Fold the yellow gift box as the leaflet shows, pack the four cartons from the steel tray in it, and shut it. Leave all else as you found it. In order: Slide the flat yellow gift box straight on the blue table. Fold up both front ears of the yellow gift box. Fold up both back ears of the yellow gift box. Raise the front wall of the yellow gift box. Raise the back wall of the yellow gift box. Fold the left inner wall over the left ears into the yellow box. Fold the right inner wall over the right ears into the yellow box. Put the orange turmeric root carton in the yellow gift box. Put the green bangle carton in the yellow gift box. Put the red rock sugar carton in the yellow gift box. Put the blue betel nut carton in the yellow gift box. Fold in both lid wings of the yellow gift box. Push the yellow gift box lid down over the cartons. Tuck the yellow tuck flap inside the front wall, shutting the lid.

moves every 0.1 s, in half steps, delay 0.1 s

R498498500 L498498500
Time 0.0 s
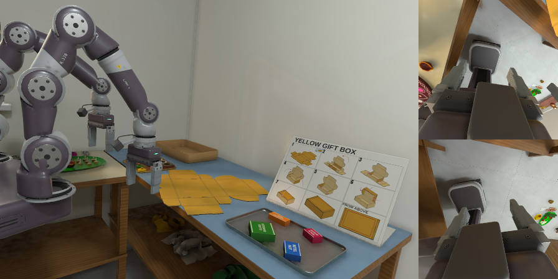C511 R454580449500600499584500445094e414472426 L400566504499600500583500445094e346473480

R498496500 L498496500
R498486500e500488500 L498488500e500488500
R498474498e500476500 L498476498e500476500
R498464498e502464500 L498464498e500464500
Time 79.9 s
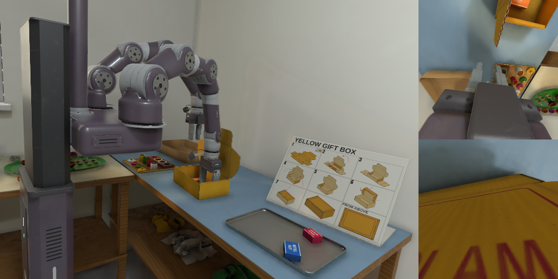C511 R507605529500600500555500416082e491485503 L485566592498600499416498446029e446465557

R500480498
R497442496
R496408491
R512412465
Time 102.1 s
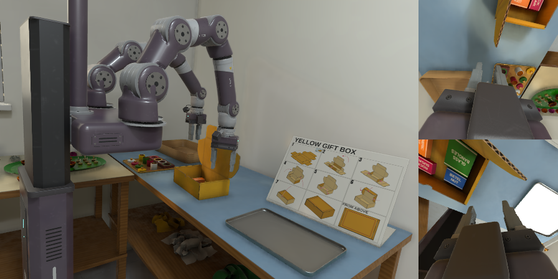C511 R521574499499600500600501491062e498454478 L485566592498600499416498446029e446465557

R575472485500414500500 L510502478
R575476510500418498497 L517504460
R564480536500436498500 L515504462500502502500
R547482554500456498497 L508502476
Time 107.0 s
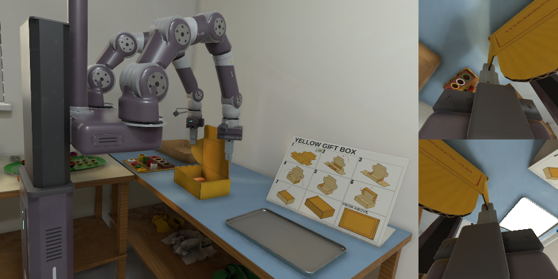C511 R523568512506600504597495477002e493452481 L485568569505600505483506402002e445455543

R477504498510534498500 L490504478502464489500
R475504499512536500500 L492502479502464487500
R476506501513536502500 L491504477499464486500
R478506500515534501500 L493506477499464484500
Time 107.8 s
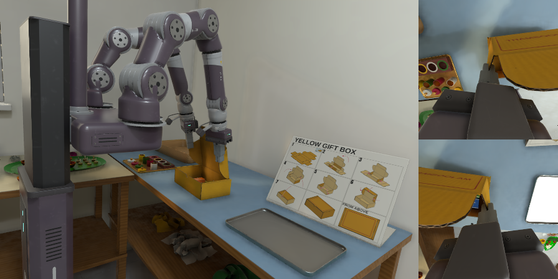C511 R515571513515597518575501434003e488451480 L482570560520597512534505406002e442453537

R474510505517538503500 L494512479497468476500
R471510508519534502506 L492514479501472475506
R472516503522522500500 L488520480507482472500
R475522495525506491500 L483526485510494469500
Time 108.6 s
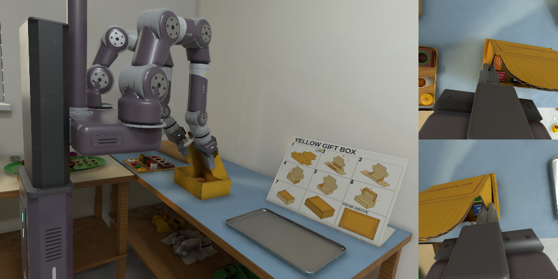C511 R507579512534585541561514422005e482463483 L478579554552580530552498415003e445466535

R490524490512506465500 L485534497524502475500
R494522489508508466500 L485532497522502479506
R496522491505510464500 L485524499516502489500
R497520493503510465500
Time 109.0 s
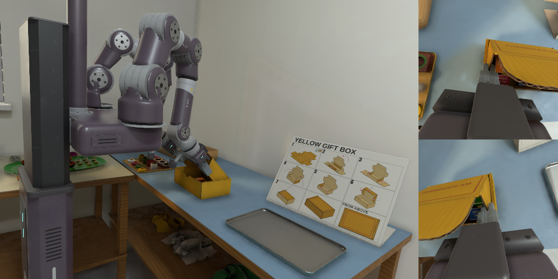C511 R505584510555570545560505420004e474477491 L476584554566563542552502415003e449481534

R498514492497508474500
hold
R503506495493504495506
L496502501501500504500
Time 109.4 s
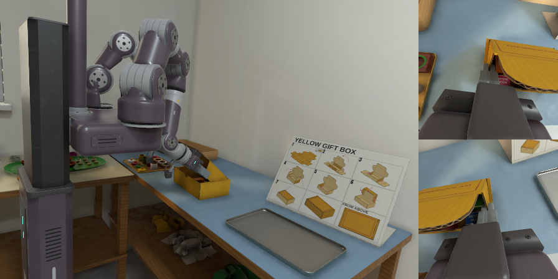C511 R505585510566561544557498418002e468482495 L476585554566562542552503414002e449482534

hold
R503506495498502500506
hold
hold
R501504494496500503514
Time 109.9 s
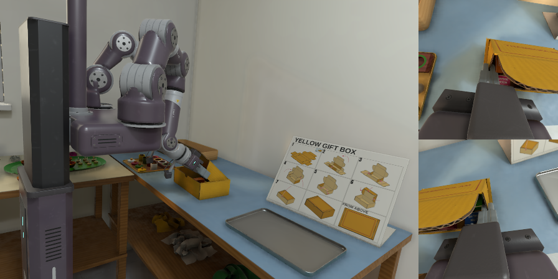C511 R505585510566561544557497418002e467482495 L476585554566562542552503415002e449482534

R496500491495500505500
R480486481489500516500
R470474469482498524500
R486478462480482522500
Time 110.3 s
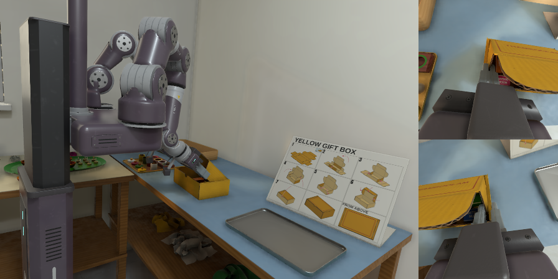C511 R501583506559570539558497418016e468474492 L476585554566562542552503414002e449482534

R511488461481462516500
R524492465476444511500
R525492471468436504500
R527490481458432496500
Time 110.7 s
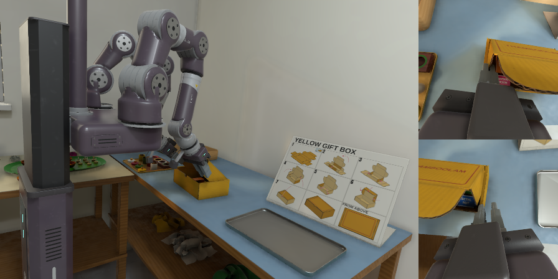C511 R504581499538582543583490445016e486465480 L475585554566562542552503415002e449482534

R531490490453430489500
R531492504453430487500
R530494517455430490506
R525500526458428496500
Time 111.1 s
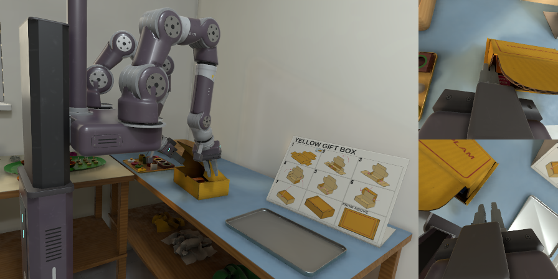C511 R511580499525592530596473500022e491458477 L475585554566562542552503415002e449482534

R520510529462432501536
R512522530465456511500
R506530529471478520538
R496536529478474523500
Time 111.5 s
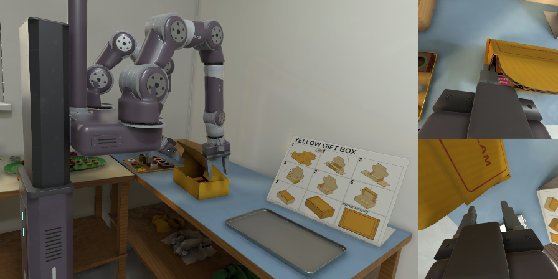C511 R515584506510599512591486538088e494461482 L475585554566562542552503415002e449482534

R489536527486462523500
R487530519496470519500
R490522512504488511500 L498500498500500502514
R493520507505498505500 L498500498499500504500
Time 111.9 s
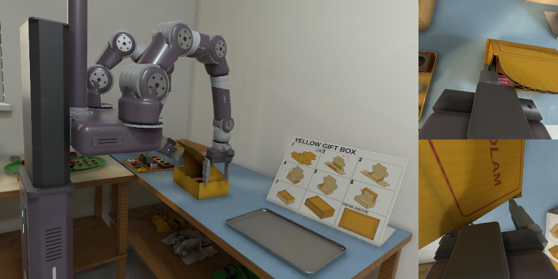C511 R513591510495600507583500556090e497470485 L475585554566562542552503415014e449482534

R496520501 L493496495497500507500
R498514498 L475482488491500516500
L459472490487502525500
L461464522497514529500
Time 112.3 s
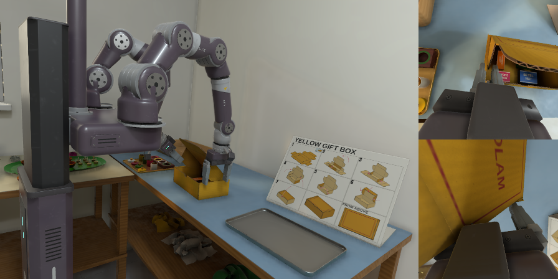C511 R513592511494599509583500556090e498471485 L470582552559571538551504414016e446473534

L479458557514528528500
L510442561522540528500
L539430543526544530500
L555422530526546530500
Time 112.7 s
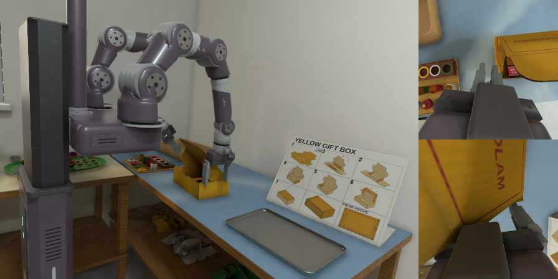C511 R513592511494599509583500556090e498471485 L471571562553578534524524406016e437457540

L559422521526548530500
L558434495526550530500
L556450461524550528527
L552464431522550528500
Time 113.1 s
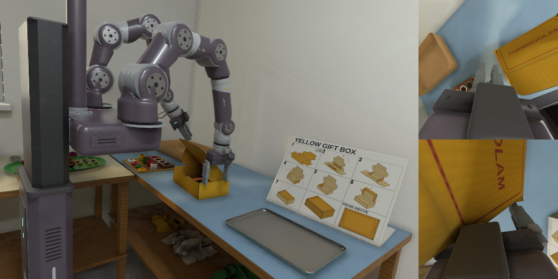C511 R513592511494599509583500556090e498471485 L483557561547583531483543411028e434445532

L549476415522552528540
L546484412521552526526
L544484412521552526521
L539484419519550523500
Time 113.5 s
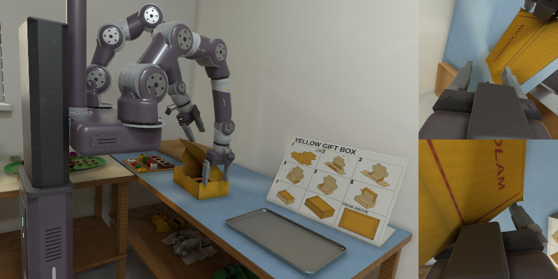C511 R513592511494599509583500556090e498471485 L493553543541587528444548432089e441440521

L534488432514542520505
L523492453509530515500
L513496473505518507500
L504498491
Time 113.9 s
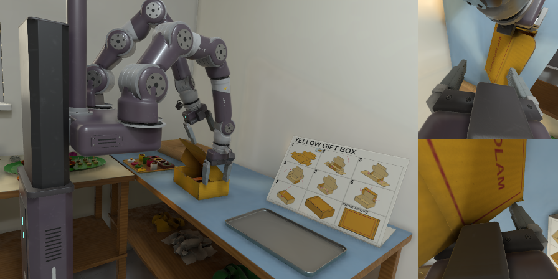C511 R513592511494599509583500556090e497471485 L498551532538589525426546451094e444438515

L500498498500502500500
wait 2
L500500502
hold
L502500502
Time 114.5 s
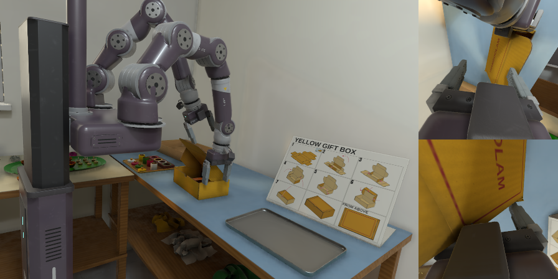C511 R513592511494599509583500556090e498471485 L498551531538589525425546452094e444438514

L503500504
hold
hold
L478526492502502500500
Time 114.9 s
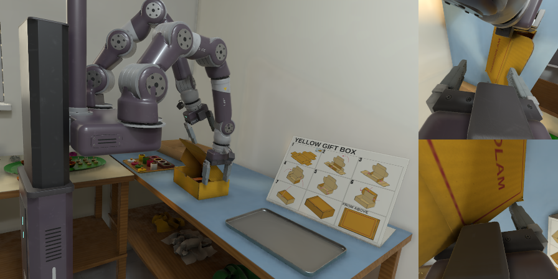C511 R513592511494599509583500556090e498471485 L498551532538589525425546452094e444438515

L455554480
L450570473502502498500
L454576472
L463580477502500498500
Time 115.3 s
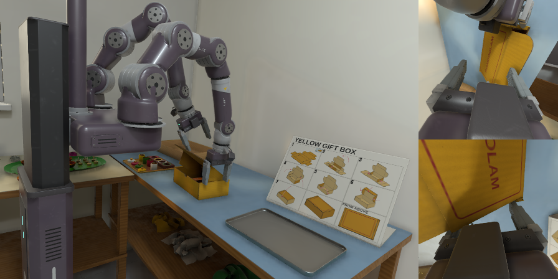C511 R513592511494599509583500556090e498471485 L492560528539588526425547453094e447444513

L470586483502500498500
L479588488502500498500
L486588492501500496500
L491580498505502493500
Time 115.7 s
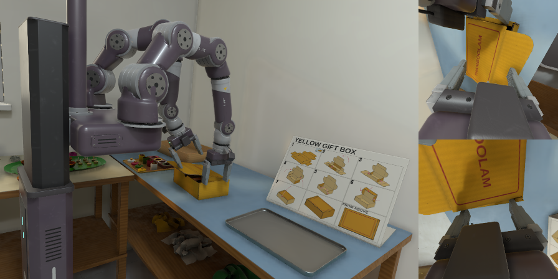C511 R513592511494599509583500556090e498471485 L485580524542587527427550454094e459464508

L496566501508502488500
L501556504510500488500
L503550507508500488500
L510536510506500491500
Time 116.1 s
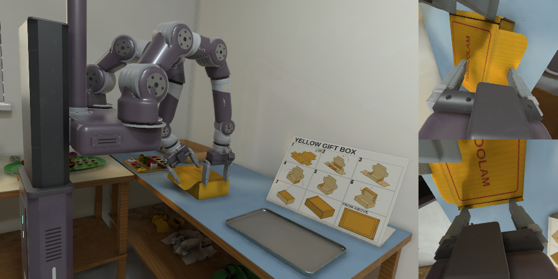C511 R513592511494599509583500556090e498471485 L485593524549581531431558457094e464479506

L512526512
L517516513
L519508515503500495500
L524490518504500497500
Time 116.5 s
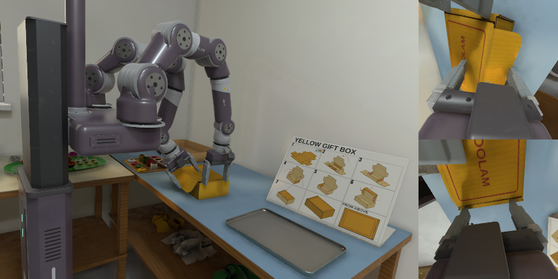C511 R513592511494599509583500556090e498472485 L485595525550581532431559457094e464480506

L529470521500500500500
L535454522494500509500
L533450522488498521500
L533458522485498525500
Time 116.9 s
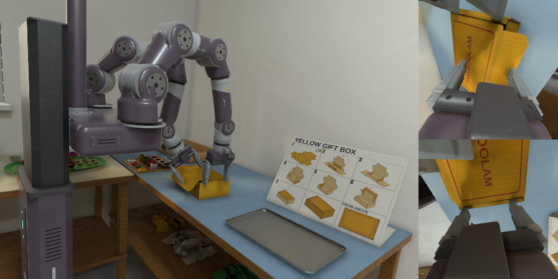C511 R513592511494599509584500555090e498471485 L490589527543586528427552455094e462468512

R497514496 L533474524485498525500
L531488523486498523500
L525494515487500519492
L515494505492500510500
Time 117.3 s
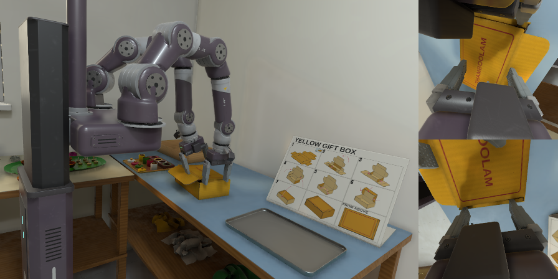C511 R513592511494599509584500555090e498471485 L496584532526595518420532450094e463463520

L500494498498500500476
L486496492506500491500
L479502486511500484487
L479510484512500479500
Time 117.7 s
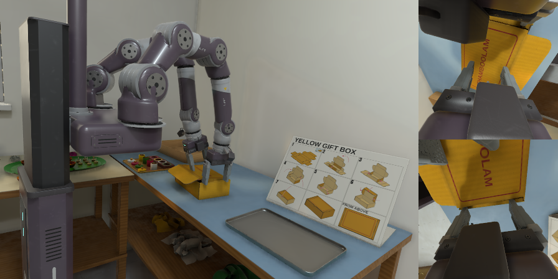C511 R513592511494599509584500555090e498471485 L495584531527594519420533450049e461463518

L483516485512500479500
L479512486508500486500
L472510483503500495507
L472516483
